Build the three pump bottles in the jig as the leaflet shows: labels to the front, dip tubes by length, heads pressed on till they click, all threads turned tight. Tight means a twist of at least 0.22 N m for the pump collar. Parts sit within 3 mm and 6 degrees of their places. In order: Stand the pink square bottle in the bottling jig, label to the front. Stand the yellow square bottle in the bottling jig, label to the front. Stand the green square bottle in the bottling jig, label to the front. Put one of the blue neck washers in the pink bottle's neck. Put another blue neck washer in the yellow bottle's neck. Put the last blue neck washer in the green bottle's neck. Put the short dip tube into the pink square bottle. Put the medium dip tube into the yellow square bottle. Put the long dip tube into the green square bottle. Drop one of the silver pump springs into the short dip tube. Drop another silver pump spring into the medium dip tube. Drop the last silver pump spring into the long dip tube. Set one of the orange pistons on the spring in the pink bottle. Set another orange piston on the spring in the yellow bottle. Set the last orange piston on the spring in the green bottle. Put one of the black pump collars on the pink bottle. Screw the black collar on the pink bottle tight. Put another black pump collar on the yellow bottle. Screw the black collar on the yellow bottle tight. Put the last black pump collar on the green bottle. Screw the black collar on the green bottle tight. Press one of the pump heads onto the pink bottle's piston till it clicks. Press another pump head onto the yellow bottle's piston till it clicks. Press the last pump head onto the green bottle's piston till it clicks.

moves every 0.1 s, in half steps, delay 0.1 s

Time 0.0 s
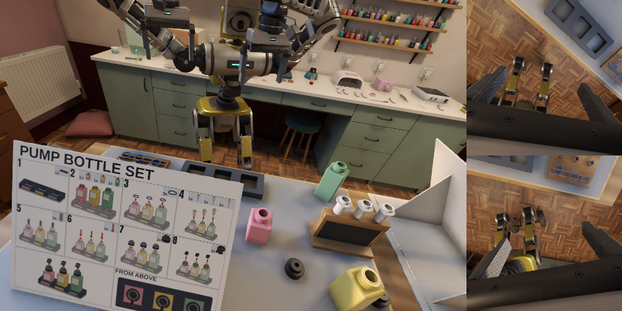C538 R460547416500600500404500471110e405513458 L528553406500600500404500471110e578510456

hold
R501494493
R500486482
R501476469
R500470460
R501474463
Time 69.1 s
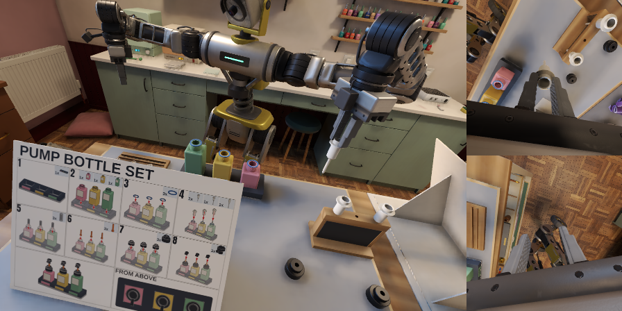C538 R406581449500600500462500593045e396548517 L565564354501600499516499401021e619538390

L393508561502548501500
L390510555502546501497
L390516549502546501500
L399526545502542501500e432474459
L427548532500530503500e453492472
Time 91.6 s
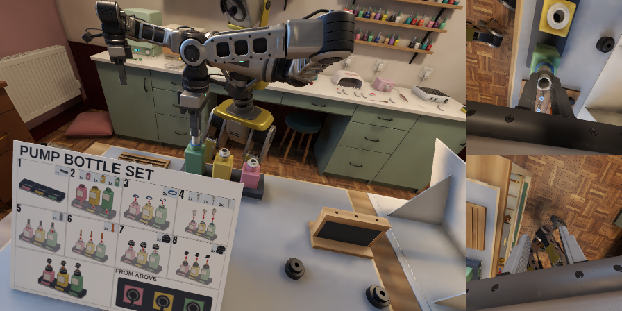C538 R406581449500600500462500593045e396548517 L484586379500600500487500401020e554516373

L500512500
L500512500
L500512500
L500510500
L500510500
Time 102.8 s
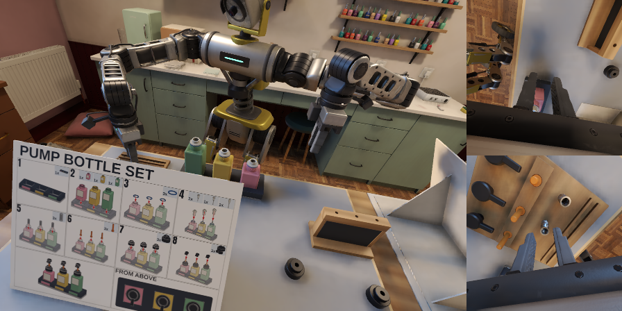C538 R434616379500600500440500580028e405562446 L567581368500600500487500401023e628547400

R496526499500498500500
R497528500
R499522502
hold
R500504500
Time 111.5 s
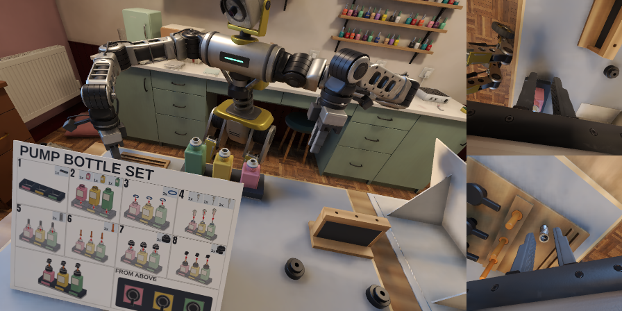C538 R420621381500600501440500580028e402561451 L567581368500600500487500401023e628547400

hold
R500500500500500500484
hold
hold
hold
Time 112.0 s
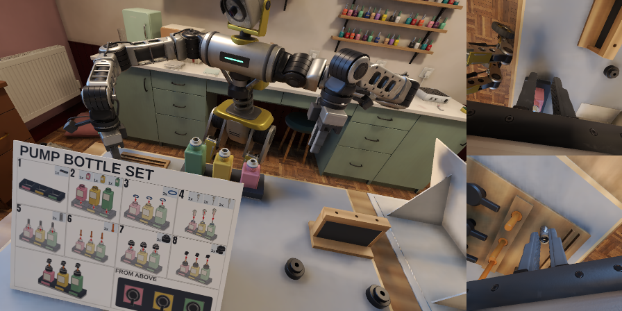C538 R420622381500600501439500580014e402561451 L567581368500600500487500401023e628547400

hold
R500500500500500500497
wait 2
R502478501
R507454501500498500500
R532436497500488500500
R562432496500478500500
R586432493500470500500
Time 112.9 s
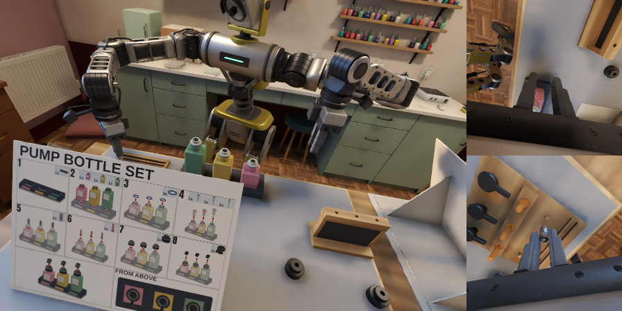C538 R427609381500600500433500574014e402556449 L567581368500600500487500401023e628547400

R597438495500466500500
R603442495500464500500
R602442494500464500500
R602440494500464500500
R600442495500464500500
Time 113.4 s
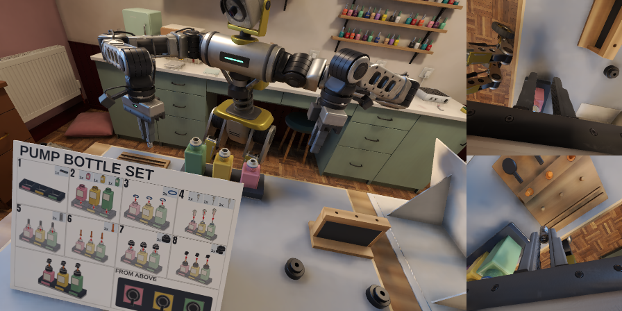C538 R454593380499600500412500548014e412548437 L567581368500600500487500401023e628547400

R600442495501464498500
R602444494501464498500e561452455
R596452494500466500500e559448464
R586466496498470499500e557462468
R554496497501482498500
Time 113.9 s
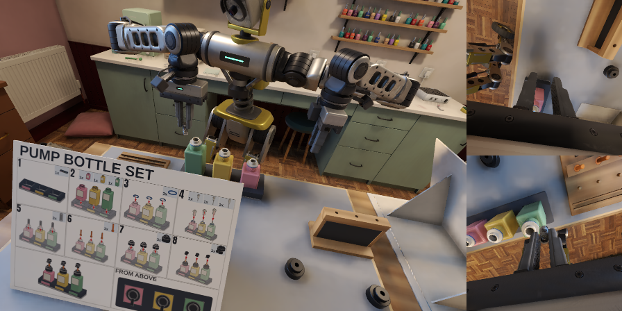C538 R481579379500600500401500517014e428537426 L567581368500600500487500401023e628547400

R521522497500492500500
R503522500
hold
R500500500
hold
hold
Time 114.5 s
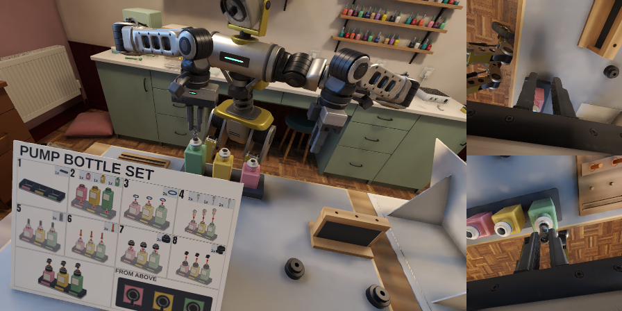C538 R484582378500600500401500513014e429539424 L567581368500600500487500401023e628547400

R500504500
R500510500
R502512501
R502512501
R500512500
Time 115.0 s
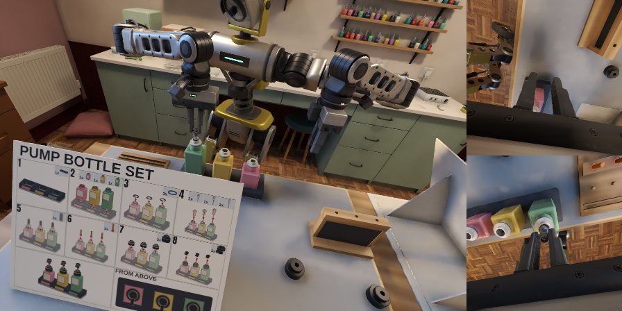C538 R484584379500600500401500513014e429539424 L567581368500600500487500401023e628547400

R500512500
R500510500
R500510500
R500510500
R500512500
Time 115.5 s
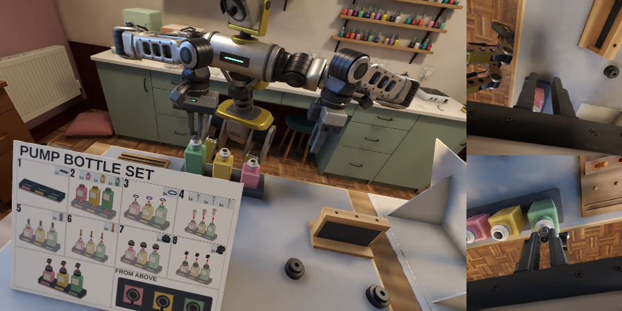C538 R484588379500600500401500513014e429541424 L567581368500600500487500401023e628547400

R500512500
R500512500
R500510500
R500506500
R500502500500500500509
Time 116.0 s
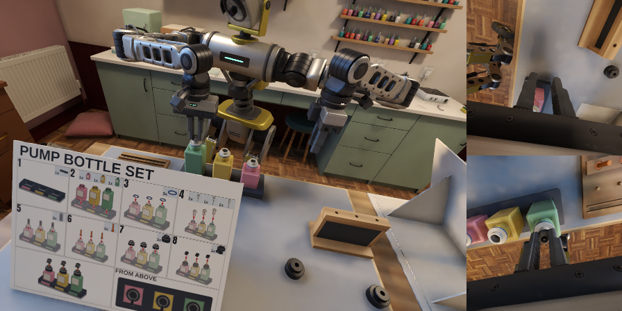C538 R484590379500600500401500513014e429543424 L567581368500600500487500401023e628547400

hold
hold
hold
hold
R495480503 L476504497
R487462512500502500500 L447508493
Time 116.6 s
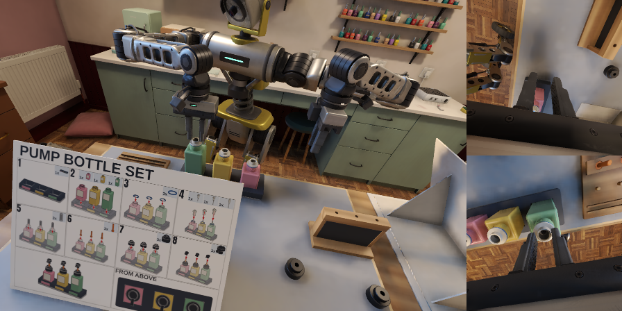C538 R484590379500600500401500513023e428542424 L566582368499600500487500401023e627546399

R460468537500506500500 L417512488e450430448
R434482559500508500500 L394516484e426416435
R418490572501510498500 L381516483
R414494576501512498500 L377518485
R414498579502512501500 L374518485
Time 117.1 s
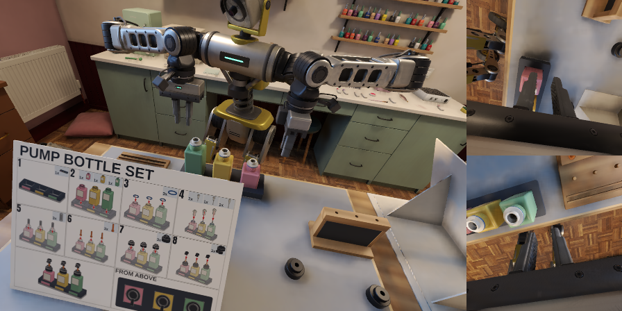C538 R471584390500600500402500519023e415540434 L543585364500600500486500401023e612529385

R416498580502510501500 L375518488e378462448
R414496579501510498500 L375518491e376472460
R414496579501510498500 L375518494
R414498579502512501500 L372518497
R414496579502512501500 L374518501
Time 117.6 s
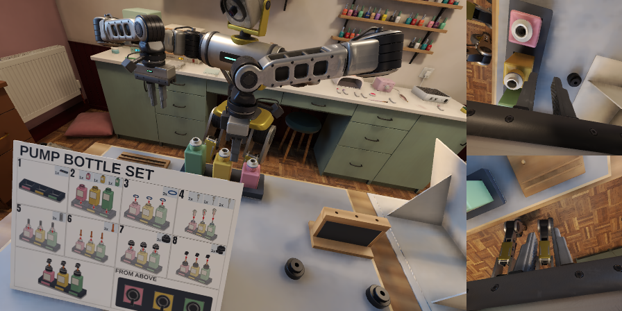C538 R447583411501600500404501529023e396543461 L509590361500600500486500401023e579520372

R414496579502510501500 L374518504
R414498579502510501500 L374518507e376518505
R414498576501512498500 L374518509e376522516
R414496576501512498500 L375518512e377528528
R420496573500510500500 L376520513
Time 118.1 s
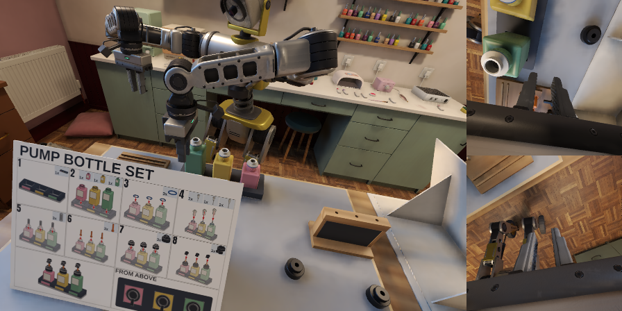C538 R421582435501600500408501540023e391547501 L472596362500600500487500401023e538526373

R429496565502510501500 L380522512
R448498550502508501500 L401540509
R465500531 L430558507
R484502512 L463556502
L486544498
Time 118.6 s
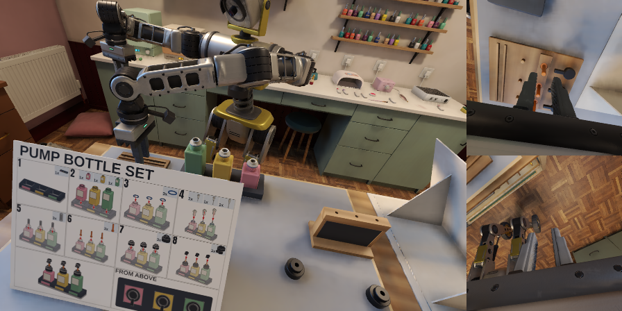C538 R407581448501600500411500546023e396548516 L447605365500600500486500401023e516539383

R500500500 L497526497
L498508499500500500500
hold
hold
L503512500
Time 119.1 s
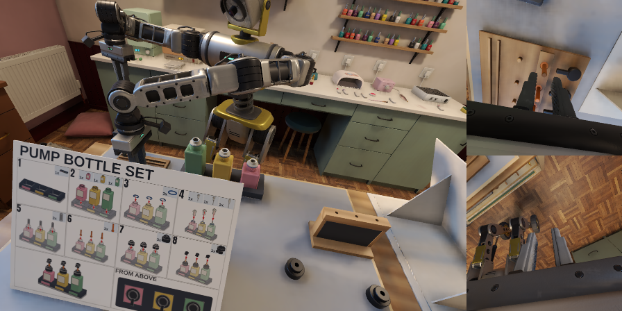C538 R406581449500600500411500546023e396548517 L445612365500600500487500401023e513543385

L504522501
L503530500
L500530500
L500526500
L500518500
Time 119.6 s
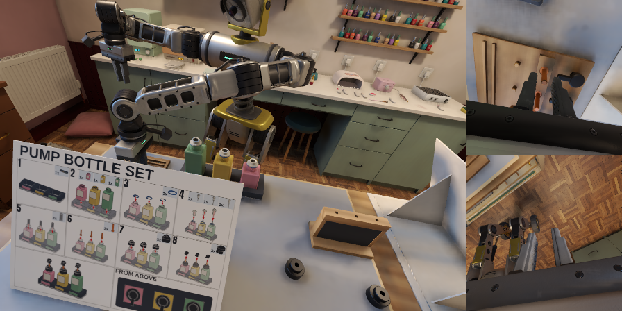C538 R406581449500600500411500546023e396548517 L446617365500600500487500401023e513546384

L500510500
hold
L500500500
L500500500500500500485
hold
hold
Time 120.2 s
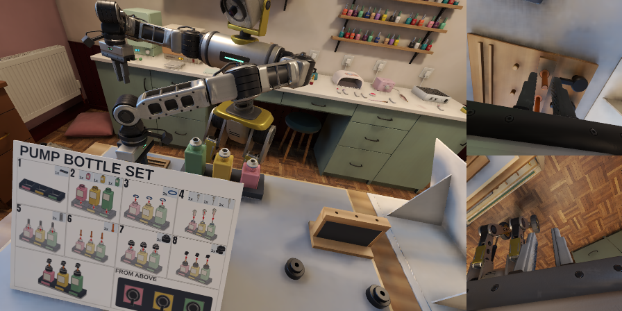C538 R406581449500600500411500546023e396548517 L446620365500600500487500401010e513548385

L500500500500500500497
hold
hold
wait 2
L502476501
L510452498
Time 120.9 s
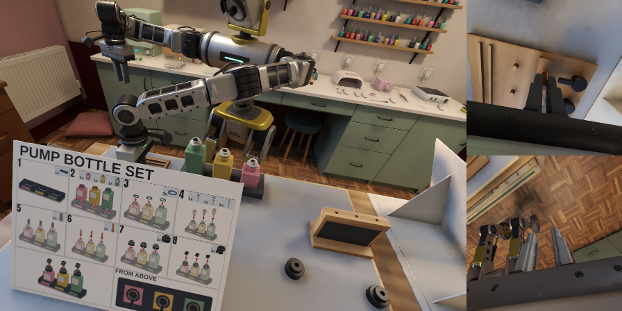C538 R406581449500600500411500546023e396548517 L446618365500600500487500401007e513547384

L542442486500504500500
L575446475500506500500
L599454467500508500500
L608460465501510498500e606448455
L613464469501510498500e613452466
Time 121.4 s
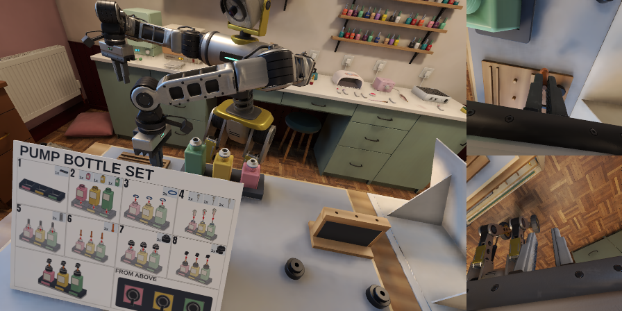C538 R406581449500600500411500546023e396548517 L463605360500600499482499402007e529535375

L616464477501510498500e616460474
L618464490501510498500e618464484
L619462504501510498500
L616464520501512498500
L614464531501512498500
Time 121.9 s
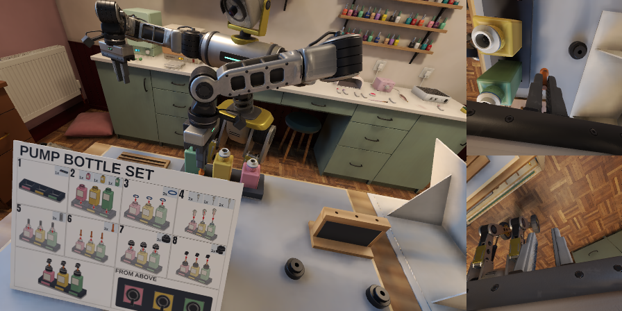C538 R406581449500600500411500546023e396548517 L494595357500600500472500404007e561524369

L612464543501510498500
L608468550501510498500
L601476552501510498500e604498536
L589486547501508498500
L559508530
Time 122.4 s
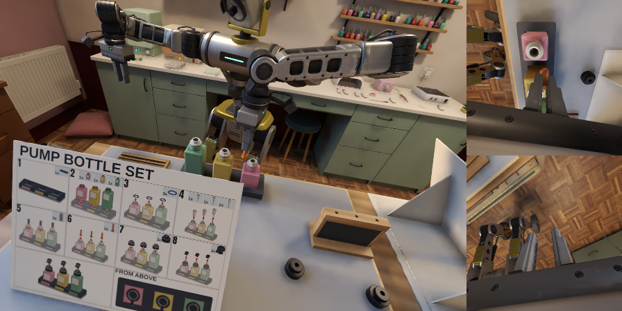C538 R406581449500600500411500546023e396548517 L525586371499600500462499407007e597522378

L526528513501502498500
L506524502
R500500500
hold
hold
L500502500
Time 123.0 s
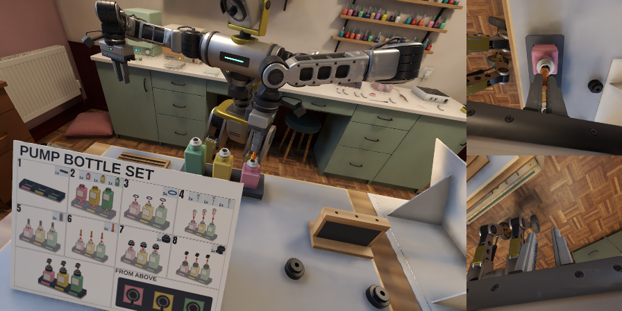C538 R406581449500600500411500546023e396548517 L528590373500600500462500408007e599524378

L500506500
L500510497
L500510497
L501510498
L500512500
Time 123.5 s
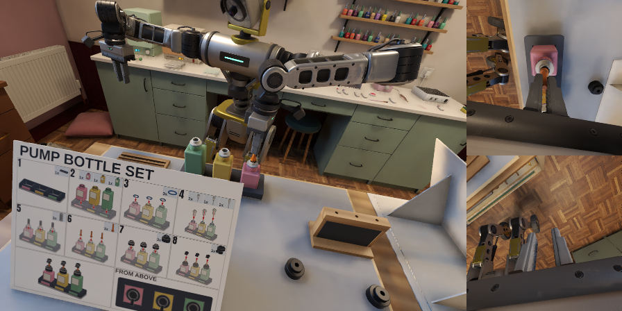C538 R406581449500600500411500546023e396548517 L528593372500600500462500408007e599525378

L500512500
L500510500
L500510500
L500510500
L500508500
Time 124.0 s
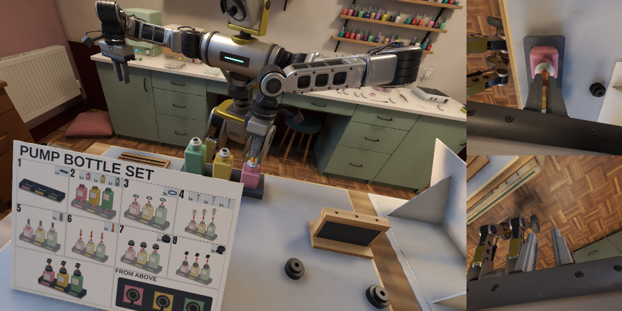C538 R406581449500600500411500546023e396548517 L528596372500600500462500408007e599526377

L500502500500500500511
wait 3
L500500500
hold
hold
R506506481 L500478500
R513512458 L506454500
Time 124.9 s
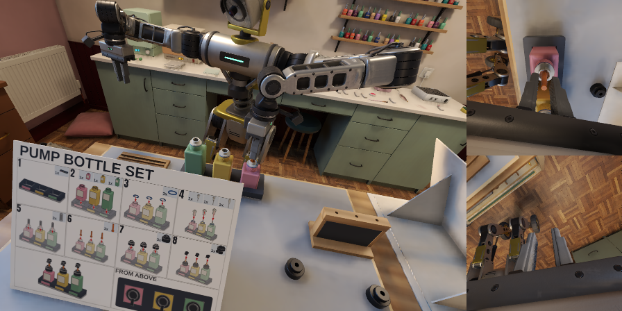C538 R406581448500600500411500546023e395548515 L528596372500600500462500408018e599526377

R520520432 L537446495
R526524413500498500500 L573450490e569514542
R533528402500496500500e482496399 L600466487e587536555
R532530397499496502500 L611480486
R532530395 L613488487
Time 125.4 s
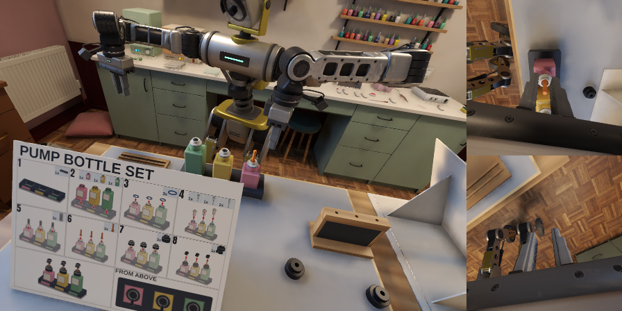C538 R412587429501600501410500544023e391548496 L542584370499600500462500408018e613529386

R533530396498498499500 L604490488500500497500
R533530396498496499500 L579494489
R532530395499496502500 L549498493
R530530396 L525500496
R530530396497498500500
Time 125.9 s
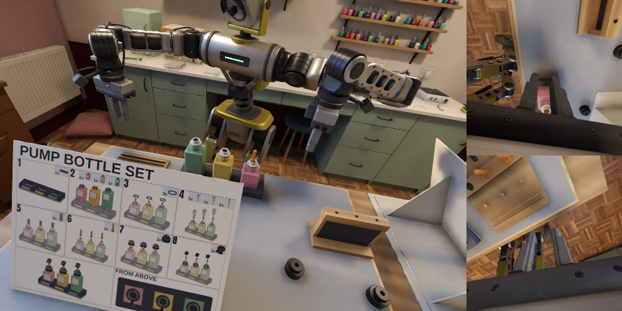C538 R422596398500600501409500542023e396550461 L566581368500600500462500408018e628547400

R530530393498496499500
R530532396500496500500
R528536408
R521542425497498500500
R510542455497498500500
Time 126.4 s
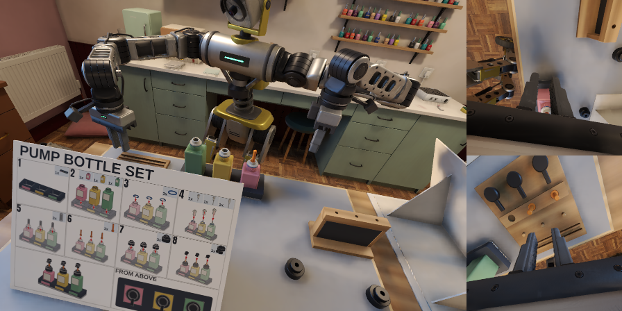C538 R431605371500600501408500539023e410554438 L567581367500600500462500408018e628547400

R502536483
R498520496
hold
hold
hold
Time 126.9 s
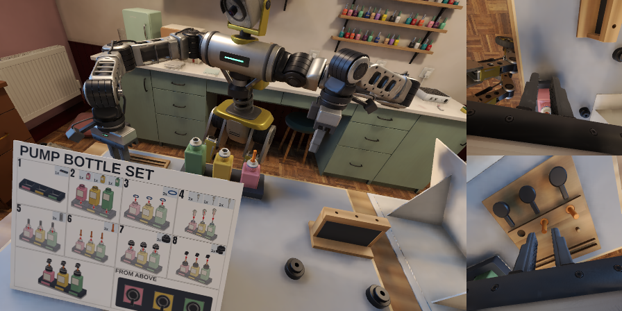C538 R432612367500600500408500539023e412556437 L567581368500600500462500408018e628547400

R500510500
R498522499
R498530499
R500530500
R500526500
R500518500
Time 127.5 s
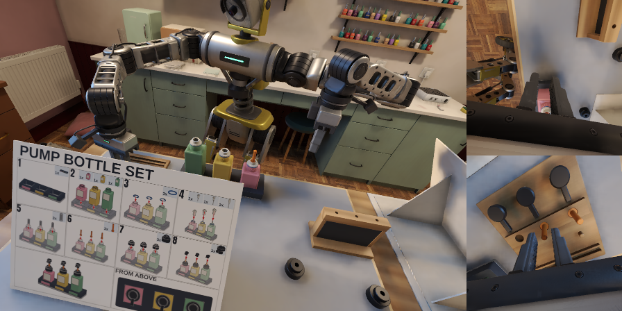C538 R432618367500600500408500539023e413560437 L567581368500600500462500408018e628547400

R500510500
hold
hold
R500500500500500500485
hold
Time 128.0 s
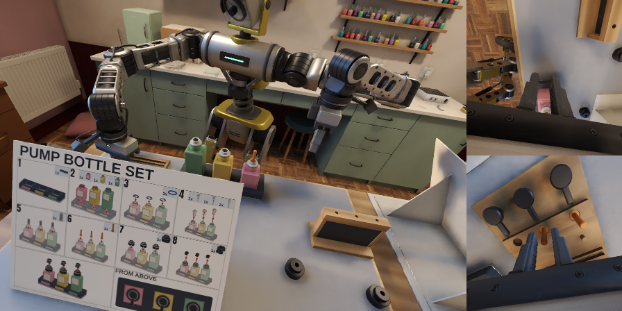C538 R432620367500600500408500539023e413560437 L567581368500600500462500408018e628547400

hold
R500500500500500500497
hold
hold
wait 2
R502478501
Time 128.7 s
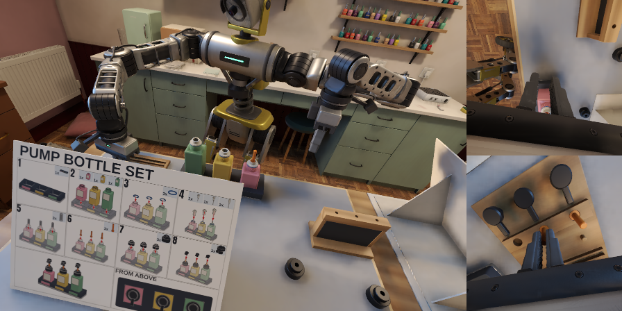C538 R432620367500600500408500539008e413560437 L567581368500600500462500408018e628547400

R507456498500498500500
R533442487500492500500
R564440476500488500500
R587444468500484500500
R600454465500482500500
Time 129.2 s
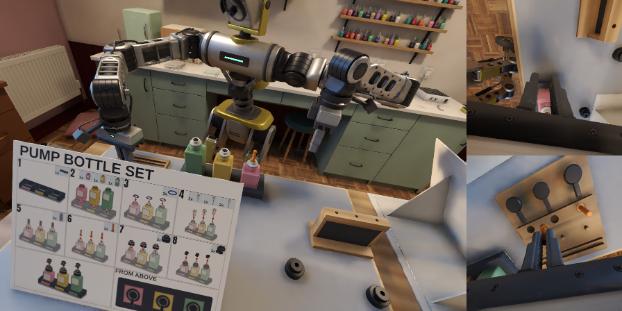C538 R441607364500600500405500533008e419554430 L567581368500600500462500408018e628547400

R604458469500480500500
R605456478500478500500
R607454490500478500500
R605454505500480500500
R603456519500480500500
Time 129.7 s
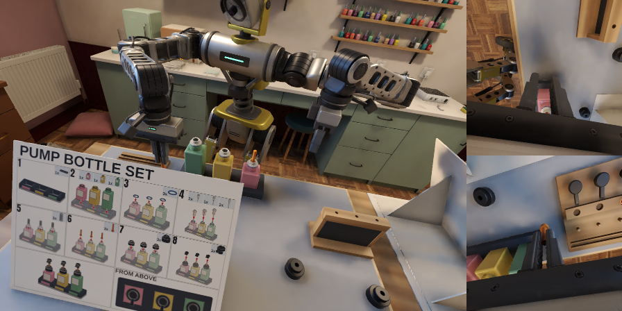C538 R470595358500600500401500513008e436547420 L567581368500600500462500408018e628547400

R601456533500478500500
R599456545498478499500
R595458552498480499500
R585470551500482500500
R577482546500484500500e532476494
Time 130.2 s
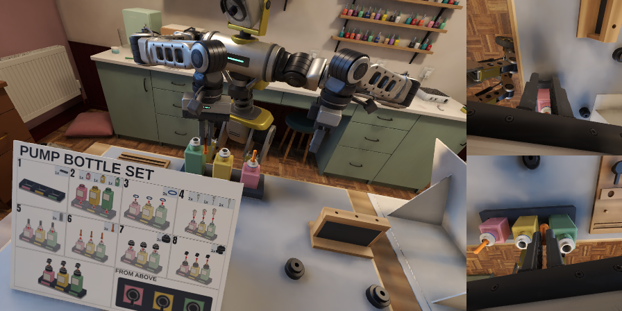C538 R497583369500600499400500494008e446541417 L567581368500600500462500408018e628547400

R547506528501490498500e518480497
R519526512501496498500e507494498
R503522503
R500508500
hold
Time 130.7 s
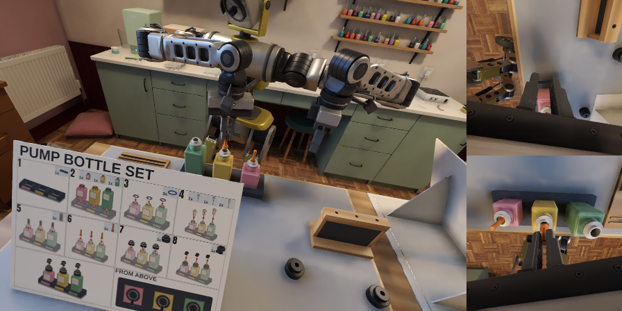C538 R506585375500600500401500487008e448539417 L567581368500600500462500408018e628547400

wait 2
R500504500
R500510500
R499512502
R499512502
R500512500
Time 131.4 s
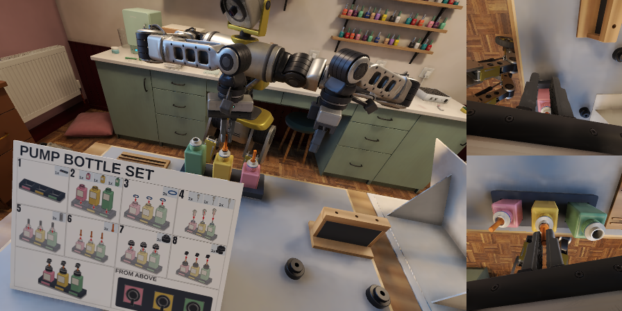C538 R506587375500600500401500487008e448540417 L567581368500600500462500408018e628547400

R500512500
R500510500
R500510500
R500510500
hold
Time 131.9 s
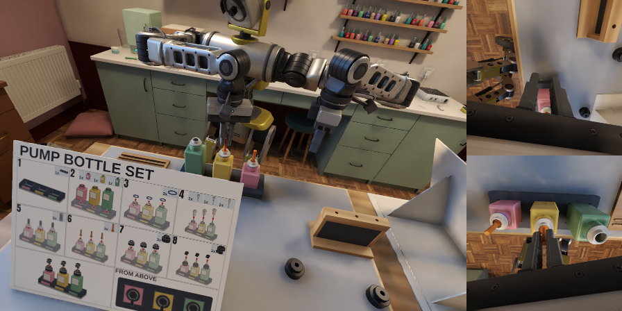C538 R506590375500600500401500487008e447542417 L567581368500600500462500408018e628547400

R502502501500500500511
hold
R500500500
hold
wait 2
R500478500
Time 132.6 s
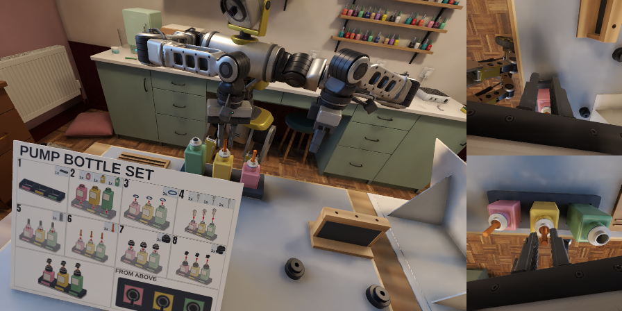C538 R506591375500600500401500487019e447542417 L567581368500600500462500408018e628547400

R496456499500502500504
R474442499500506500500
R447444496500514500500
R419476495500520500500
R399514494500526500500
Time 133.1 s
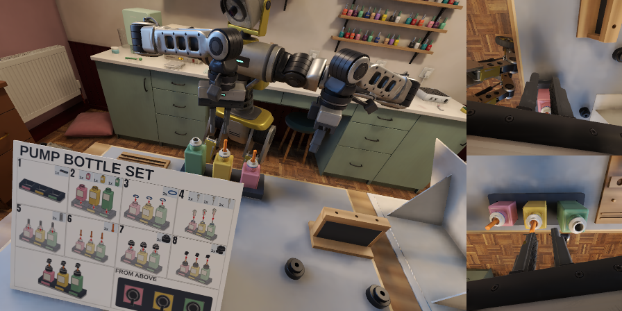C538 R495579374500600499400500497023e440536420 L567581368500600500462500408018e628547400

R391534494502528501500
R391538494502528501500
R393538494500528500500
R391538494500528500500
R391538494500528500500
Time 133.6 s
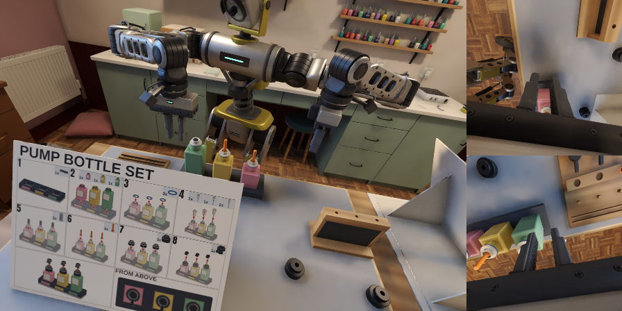C538 R468588372500600500402500521023e424541427 L567581368500600500462500408018e628547400

R392536493500528500500
R392536493500528500500
R391536494502528501500
R391536494500526503500
R393536494499526502500
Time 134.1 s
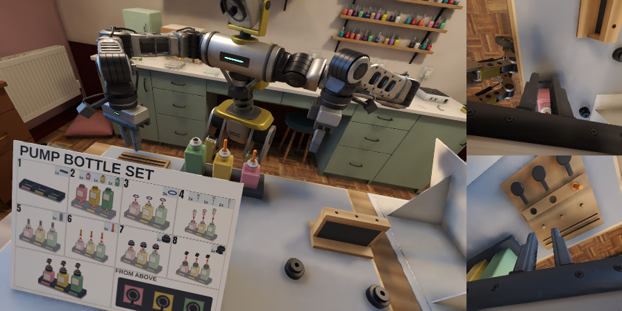C538 R435599370500600500412500548023e411548438 L567581368500600500462500408018e628547400

R405542493500524500500
R422546495500520500500
R454544497500512500500 L500500500
R482536500499506502500
R497522500
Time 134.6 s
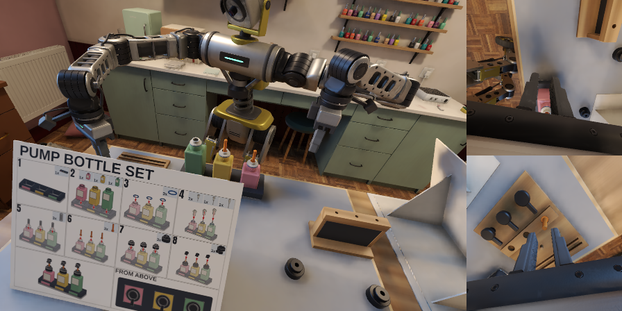C538 R418611369500600500421500561023e408553441 L567581368500600500462500408018e628547400

hold
hold
hold
R501510498
R501522498
R500530500
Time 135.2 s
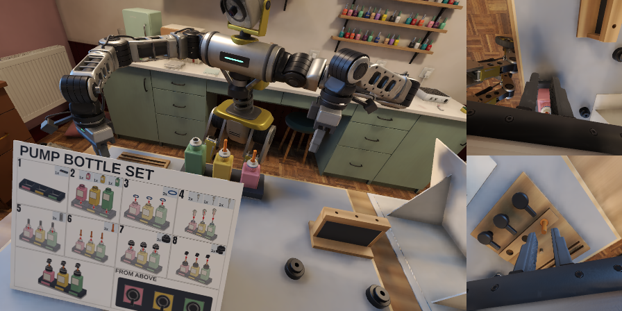C538 R418613369500600500421500561023e408555440 L567581368500600500462500408018e628547400

R500532500
R500526500
R500518500
R500510500
hold
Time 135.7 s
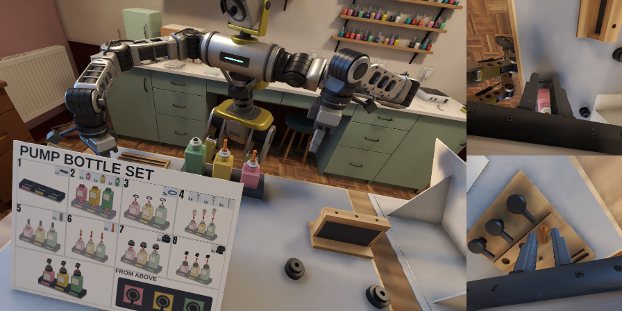C538 R418620369500600500421500561023e409557440 L567581368500600500462500408018e628547400

hold
R500498500500500500485
hold
hold
hold
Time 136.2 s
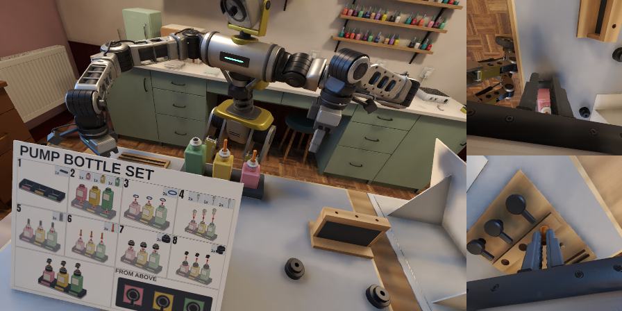C538 R418620369500600500421500561008e409557440 L567581368500600500462500408018e628547400

hold
hold
R500478500
R507452501500498500500
R536436505500492500500
R566432510500484500500
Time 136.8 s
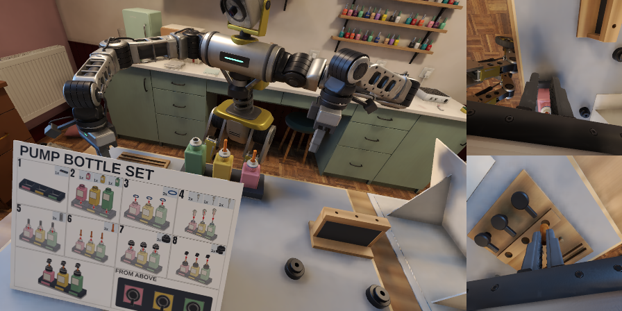C538 R421611370500600500419500559008e408553441 L567581368500600500462500408018e628547400

R589434511500480500500
R600438514501478498500
R603442513501476498500
R604442512500476500500
R603442513500476500500
